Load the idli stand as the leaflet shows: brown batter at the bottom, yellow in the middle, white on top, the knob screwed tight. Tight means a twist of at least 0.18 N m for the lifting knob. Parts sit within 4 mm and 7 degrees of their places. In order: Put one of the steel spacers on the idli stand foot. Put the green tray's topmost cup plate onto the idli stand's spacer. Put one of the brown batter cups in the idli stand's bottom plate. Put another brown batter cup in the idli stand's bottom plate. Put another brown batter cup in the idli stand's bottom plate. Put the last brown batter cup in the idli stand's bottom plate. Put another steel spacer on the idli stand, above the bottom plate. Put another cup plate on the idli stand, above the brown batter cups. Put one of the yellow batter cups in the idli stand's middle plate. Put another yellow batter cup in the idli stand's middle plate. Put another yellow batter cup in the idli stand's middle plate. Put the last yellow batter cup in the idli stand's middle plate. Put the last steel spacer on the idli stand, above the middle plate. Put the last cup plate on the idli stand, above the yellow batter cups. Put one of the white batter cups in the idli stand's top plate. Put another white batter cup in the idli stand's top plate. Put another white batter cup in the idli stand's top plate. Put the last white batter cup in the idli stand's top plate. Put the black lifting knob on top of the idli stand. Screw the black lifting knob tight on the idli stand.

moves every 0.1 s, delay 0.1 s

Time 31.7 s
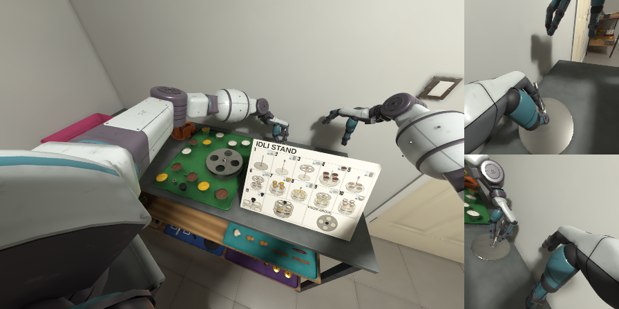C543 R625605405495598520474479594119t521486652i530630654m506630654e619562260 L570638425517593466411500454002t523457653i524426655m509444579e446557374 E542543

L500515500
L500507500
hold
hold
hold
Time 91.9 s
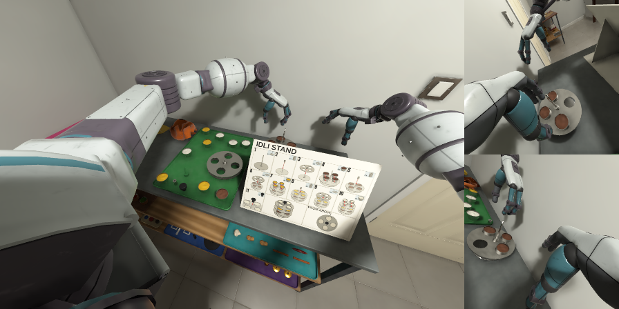C543 R625605405495598520474479594119t521486652i530630654m506630654e619562260 L554606430498600496401499513065t521485653i534399655m509399654e438544375 E542543

L447513477499514499500e453504490
L447513476499514499500
L446515474499514500500
L448512472500514500500
L452513467500515500500e461499485
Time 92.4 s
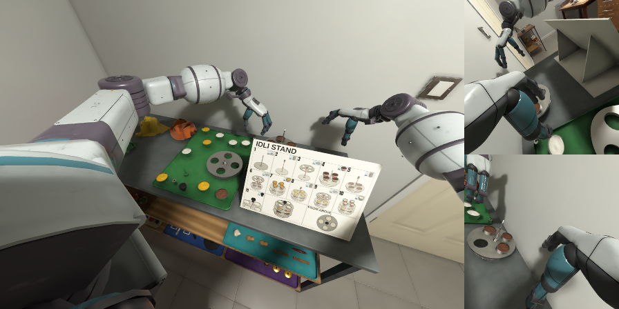C543 R625605405495598520474479594119t521486652i530630654m506630654e619562260 L527611418499600497406500535065t521485653i534399655m509399654e414546369 E542543

L457514462500515500500e462497484
L462515457499515500500e464497483
L467515452499515500500e468498484
L474514448499515500500
L479513445500514500500
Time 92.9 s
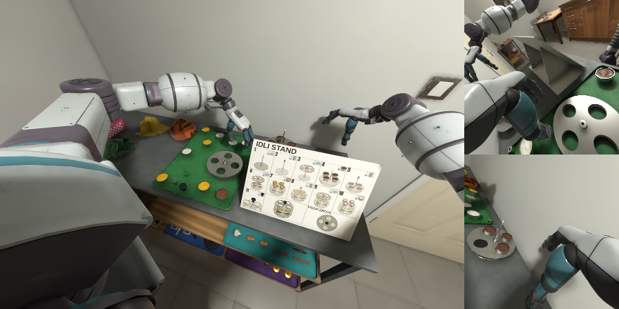C543 R625605405495598520474479594119t521486652i530630654m506630654e619562260 L506618399499600498418500557066t521485653i534399655m509399654e394545361 E542543

L482513444500514500500
L483512444500514500500
L483513444499513500500
L483514443499512500500
L484514446499512500500
